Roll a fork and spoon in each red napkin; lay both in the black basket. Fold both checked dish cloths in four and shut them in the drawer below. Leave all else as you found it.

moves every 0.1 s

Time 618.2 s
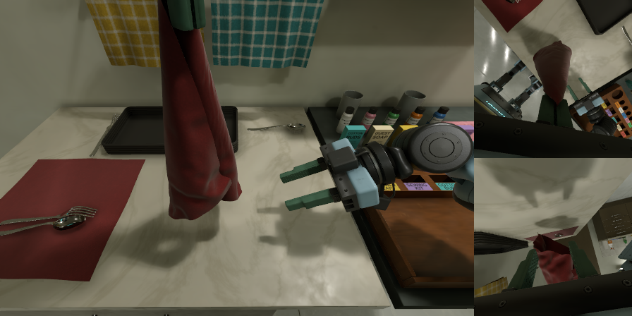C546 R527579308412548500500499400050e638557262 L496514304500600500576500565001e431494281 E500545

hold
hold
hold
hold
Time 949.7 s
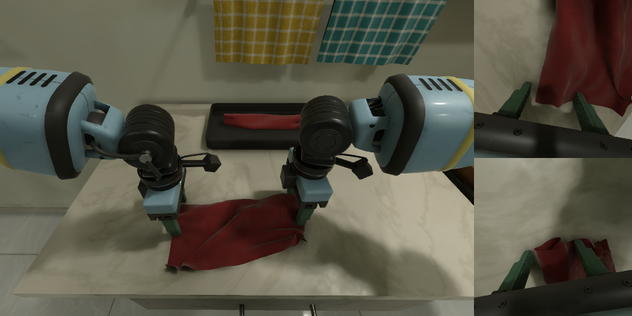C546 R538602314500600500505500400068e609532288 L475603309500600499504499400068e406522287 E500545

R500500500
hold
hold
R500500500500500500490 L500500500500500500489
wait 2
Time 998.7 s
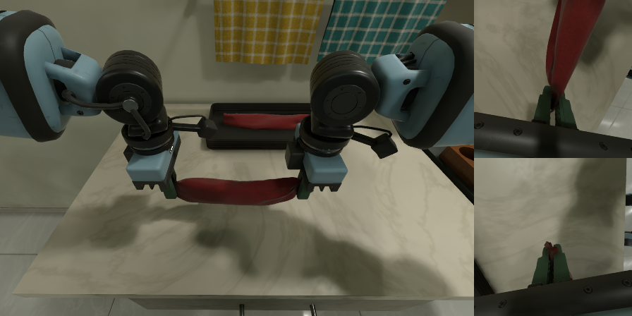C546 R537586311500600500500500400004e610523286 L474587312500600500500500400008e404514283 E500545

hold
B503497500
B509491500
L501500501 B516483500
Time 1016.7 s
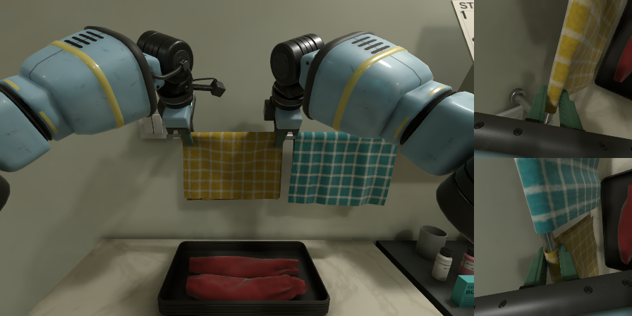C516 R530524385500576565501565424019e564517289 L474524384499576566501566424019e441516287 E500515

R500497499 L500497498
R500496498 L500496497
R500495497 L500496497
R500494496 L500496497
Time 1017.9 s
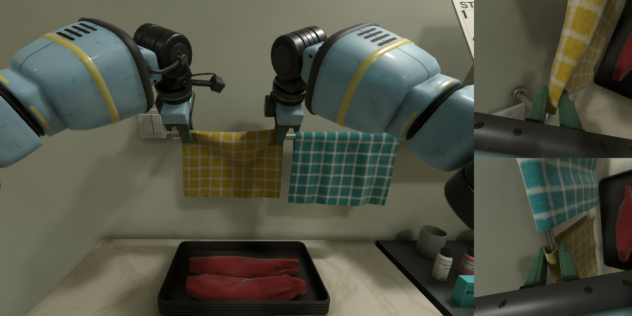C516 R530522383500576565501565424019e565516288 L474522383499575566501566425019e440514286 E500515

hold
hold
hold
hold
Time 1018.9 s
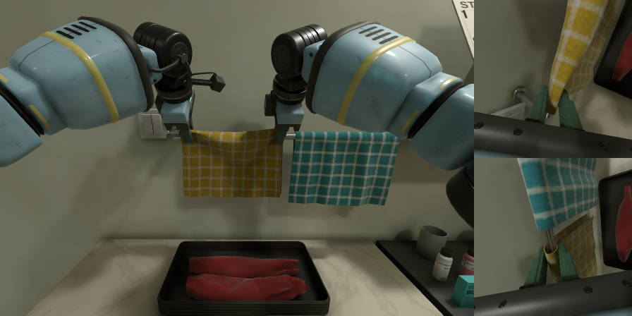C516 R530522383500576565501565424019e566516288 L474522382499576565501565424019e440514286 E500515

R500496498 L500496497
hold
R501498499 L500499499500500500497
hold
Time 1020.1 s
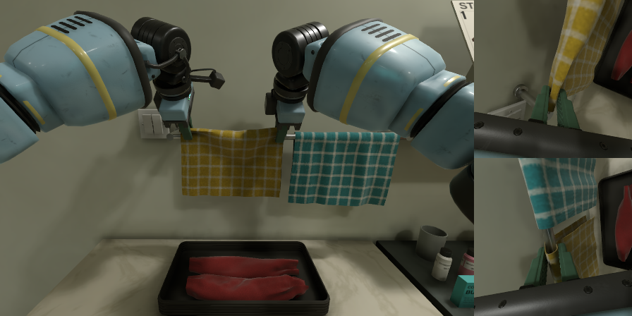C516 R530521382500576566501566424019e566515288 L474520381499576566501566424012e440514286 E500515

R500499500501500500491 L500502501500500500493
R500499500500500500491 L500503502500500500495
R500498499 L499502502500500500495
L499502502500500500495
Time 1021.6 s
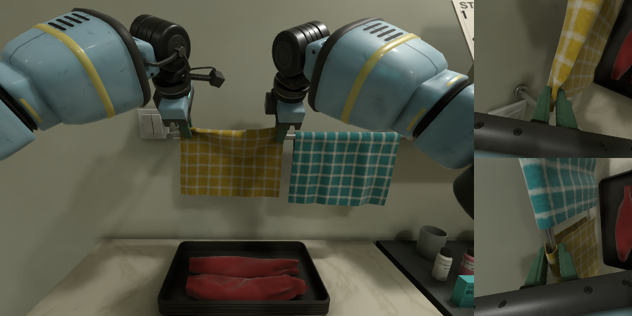C516 R530521382500575566501566425018e567515288 L474520381499576566500566424010e439513286 E500515

R500496498 L500501501
R500496497
R500495497 L499501500
R500494496 L499500500
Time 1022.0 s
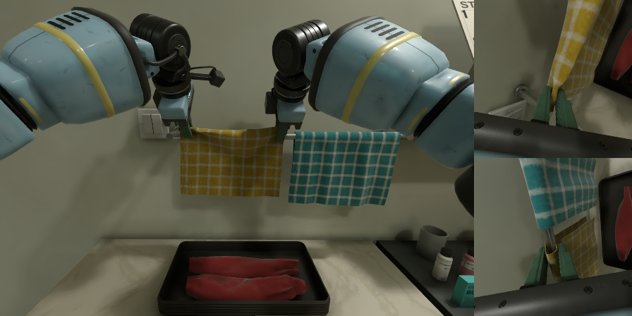C516 R530520382500575566501566425018e567515288 L474519380499576566500566424010e439513285 E500515

R500494496 L500500500
R500498500501501501494 L500500499
R500501501
R500500499500500500500 L500499499
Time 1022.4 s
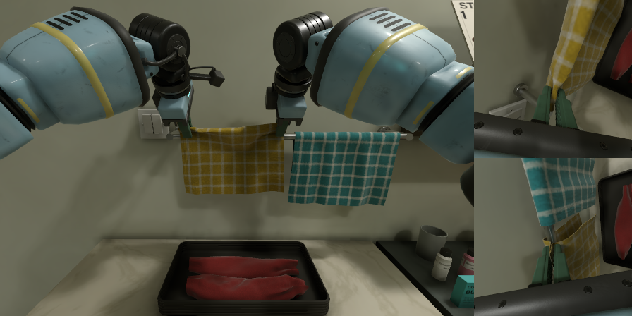C516 R530518380500575566500566425004e568514287 L473519380499575566501566425010e439513285 E500515

R500501500 L500499499
hold
hold
hold
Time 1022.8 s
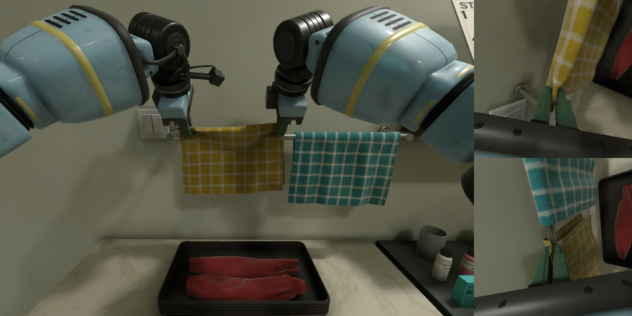C516 R530518380500575566500566425004e568514287 L474519380499575566501566425010e438513285 E500515

hold
hold
hold
hold
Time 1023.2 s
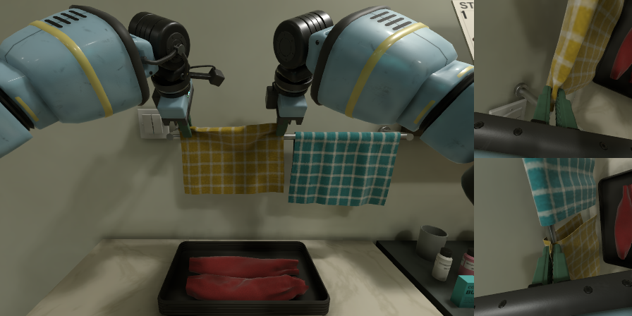C516 R530518380500575566500566425004e568514287 L473519380499575566501566425010e438513285 E500515

hold
hold
hold
hold
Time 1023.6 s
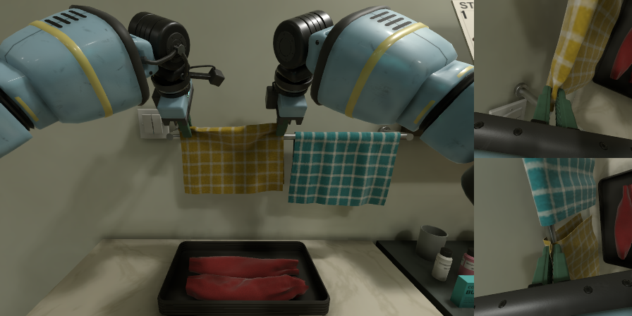C516 R530518380500575566500566425004e568514287 L473519380499575566501566425010e438513285 E500515

hold
hold
hold
hold
hold
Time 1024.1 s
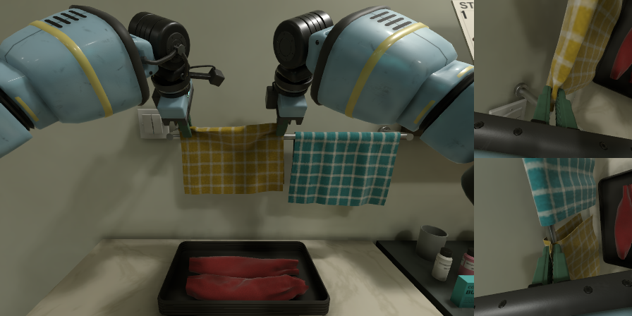C516 R530518380500575566500566425004e568514287 L473519380499575566501566425010e438513285 E500515

hold
L500499500
R500501499 L500498499
L500498498
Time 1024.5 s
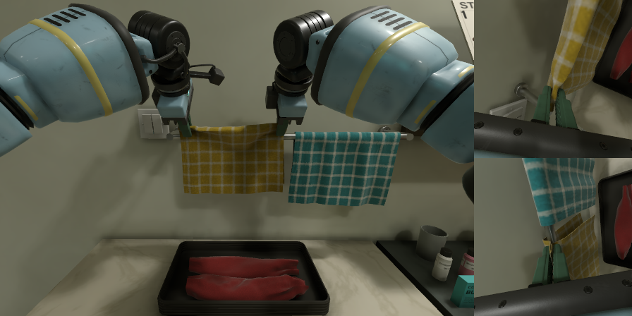C516 R530517380500575566500566425004e568514287 L474519380499575566501566425010e439513285 E500515

L500498498
R500501500 L500498498
L500498499
hold
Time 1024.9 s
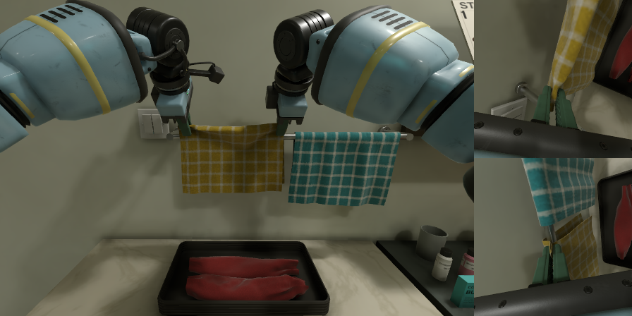C516 R530517380500575566500566425004e568514287 L473518379499575566501566425010e438512285 E500515

L500499500
hold
hold
hold
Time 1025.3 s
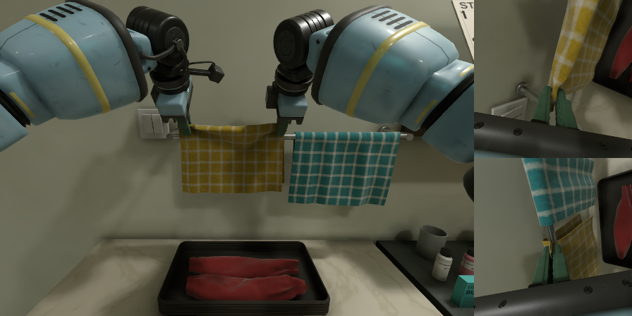C516 R530517380500575566500566425004e568514287 L474518379499575566501566425010e438512285 E500515

hold
hold
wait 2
R500495495 L500495495
R500489489 L500489490
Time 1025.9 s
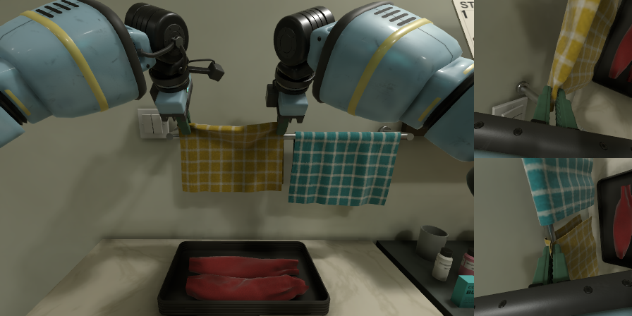C516 R531516378500575566500566425003e569513287 L473516377499575566501566425010e438512284 E500515

R500486487e506490494 L500486487
R500487486e506490494 L500486486
R500485483e509490493 L499484483501500500500
R500483479 L500482479
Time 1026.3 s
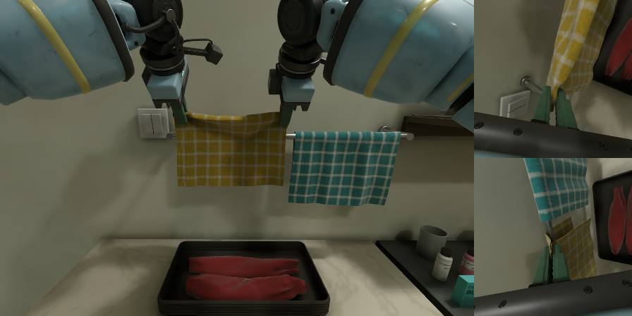C516 R531510371500575566500566425003e572509284 L473509371499575566501566425010e435508282 E500515

R500479476501500500500 L500481476
R501481476 L500482475501500500500
R501486477 L499487477
R500491477 L499491477
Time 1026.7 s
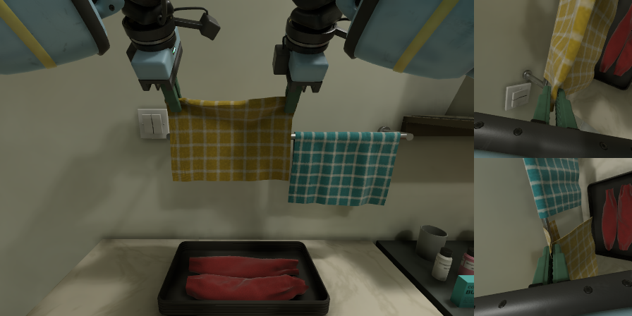C516 R531503361499574567500567426003e578505281 L473502360499574567501567426010e429504278 E500515

R499493477 L500493477e488499496
R500493477 L500493477
R500493477 L500494478
R500494478e511493492 L499495477499500500500
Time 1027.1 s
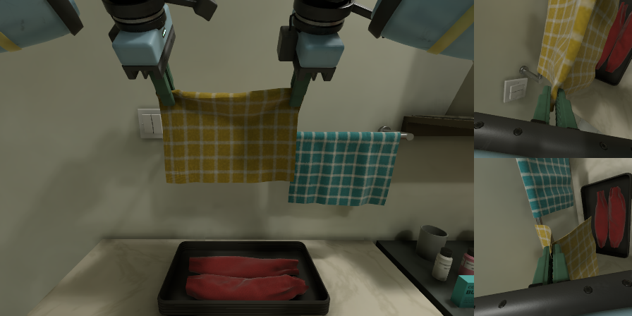C516 R531500351499575567500567425003e583503279 L474499350499574567501567426010e424503276 E500515

R500501478498500500500 L500502477498500500500
R500509478496500500500 L499509478496500500500
R500513478495500500500 L500512479495500500500
R501512479495500500500 L500513479495500500500
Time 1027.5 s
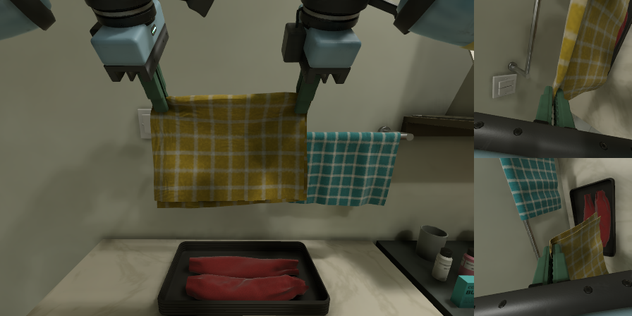C516 R531503341499578563500563422003e588502277 L474503341499577563501563423003e419503274 E500515

R500512478495500500500 L500512478495500500500
R500513479495500500500 L499513479494500500500
R500520485493500500500 L499520485493500500500
R500527490491500500500e506507503 L500527490491500500500
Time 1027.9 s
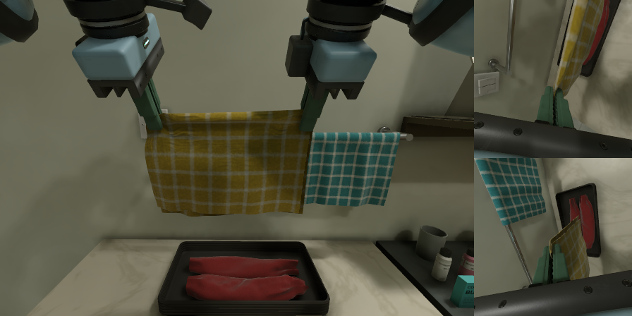C516 R531511334499583556500556417003e592505278 L474511333500583556501556417003e415505274 E500515

R500530493490500500500 L500530494490500500500
R500527493491500500500 L500528493491500501500
R500517495494500500500 L499517495494500501500
L500506498498500500500
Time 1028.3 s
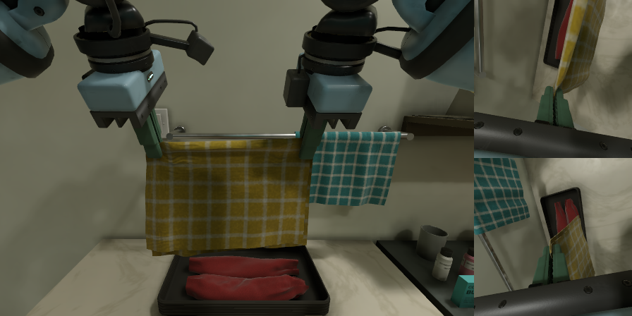C516 R531520331500588547500547412003e594508279 L474520330499588547501547412003e413509276 E500515

hold
hold
hold
hold
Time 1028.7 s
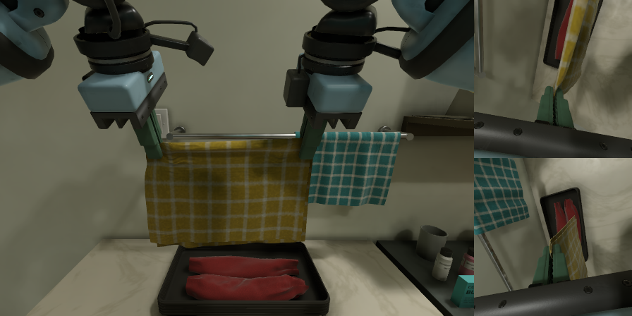C516 R531520331500589546500546411003e594508279 L474520330500588547501547412003e413509276 E500515

hold
hold
hold
B498500500
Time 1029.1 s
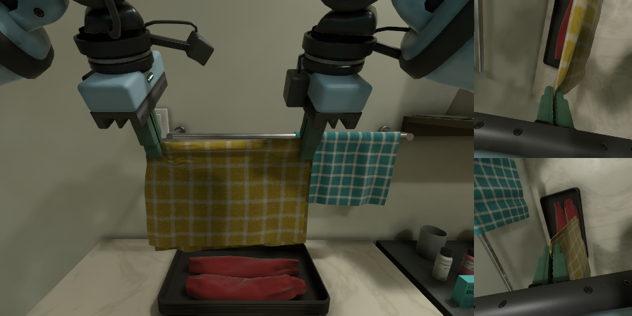C516 R531520331500589546500546411003e594508279 L474520330500588547501547412003e413509276 E500515

B489501500
B474503500
L499498496 B461504499
B457504499
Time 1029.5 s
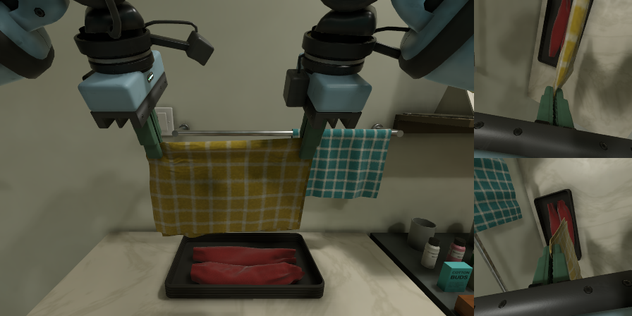C516 R531520331500589546500546411003e594508282 L474520330500588547501547412003e414509279 E500515

B463503500
B479502500
hold
hold
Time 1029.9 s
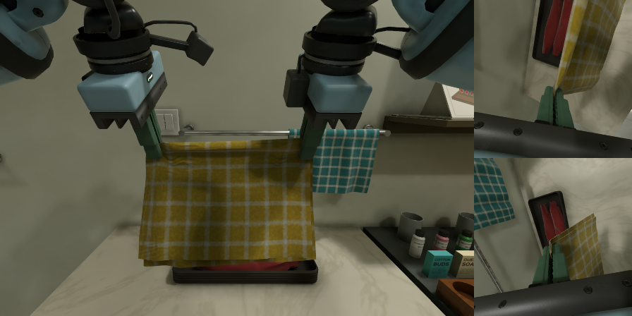C516 R531520331500588547500547412003e594508279 L474520330500588547501547412003e413509276 E500515

hold
hold
hold
hold
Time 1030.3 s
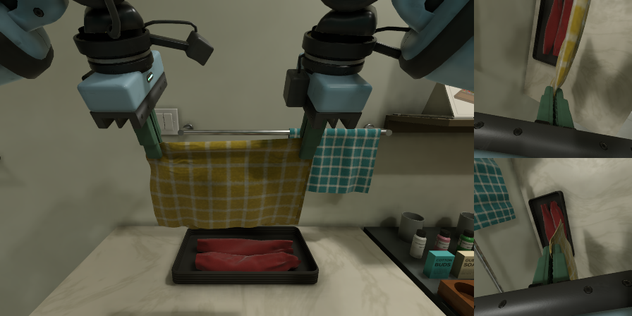C516 R531520331499588547500547412003e594508280 L474520330500588547501547412003e413509276 E500515

hold
hold
E500501
E500513
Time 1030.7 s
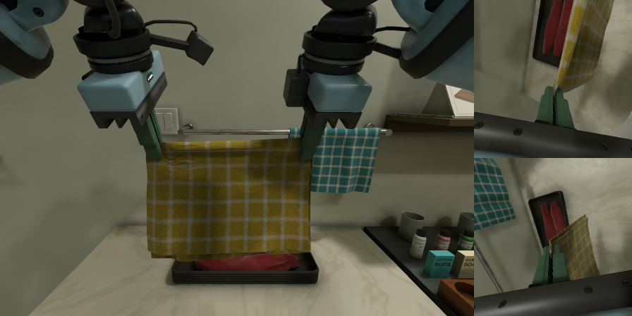C516 R531520331500589547500547411003e594508279 L474520330500588547501547412003e413509276 E500515

E500539
E500570
E500593
E500598
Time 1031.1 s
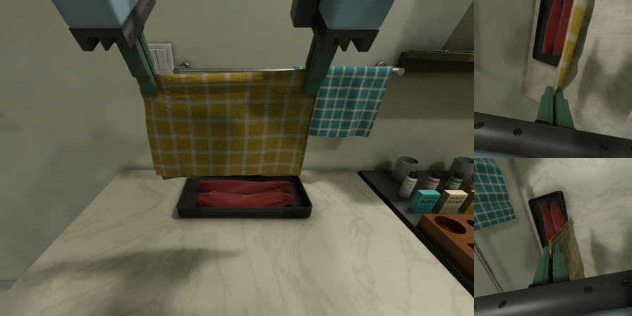C533 R531514332500589547500547411003e594502279 L474514331500588547500547412003e413503277 E500532

E500581
E500549
hold
hold
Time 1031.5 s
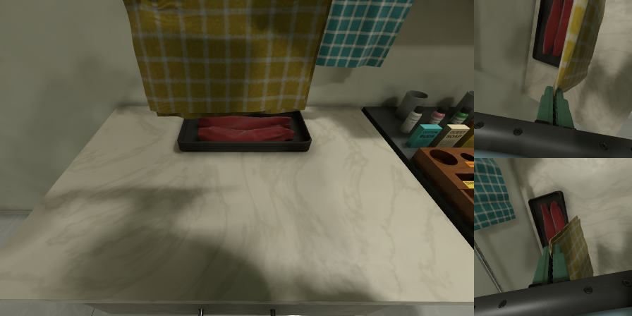C546 R532510333500589547499547411003e594498281 L475510333500588547500547412003e413499279 E500545

hold
hold
hold
hold
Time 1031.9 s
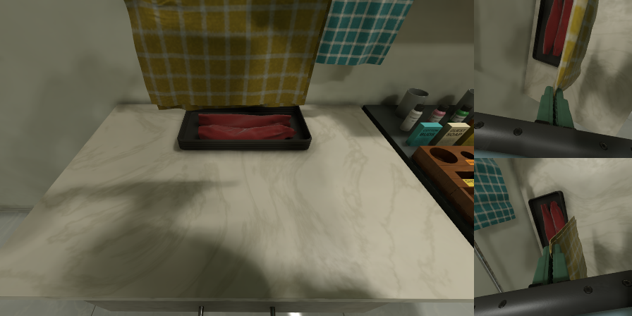C546 R532510333500589547499547411003e594498281 L475510333500588547500547412003e413499279 E500545

hold
hold
hold
hold
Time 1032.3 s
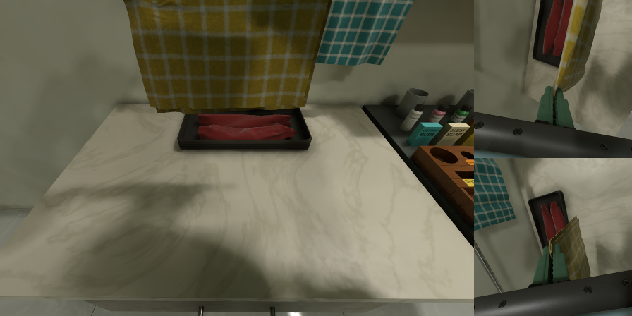C546 R532510333500589547499547411003e594498281 L475510333500588547500547412003e413499279 E500545

hold
hold
hold
R500516503497500500500 L500517503497500500500
